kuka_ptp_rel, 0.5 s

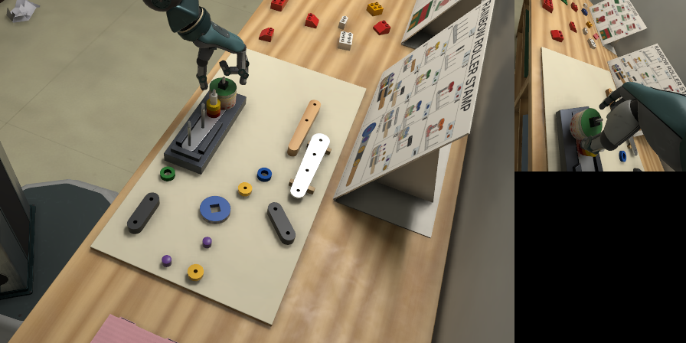R joints 8 72 120 -49 -15, 469 -52 88, 0 -16 -99, 100 7 -1, 44, tips 15 6 124, 15 87 126, 7 43 74. Torso joints 858. Base. Camera 289 -805 763, 22 59 -78, 97 -24 10

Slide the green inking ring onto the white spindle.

PTP_REL {A1 7.06, A2 -3.15, A3 6.50, A4 -3.19, A5 3.66}
GRIP(27.5)
SET_thumb({thumb_x 0.1, thumb_y 9.8, thumb_z 0.0})
SET_index({index_x 0.0, index_y -10.1, index_z 0.1})
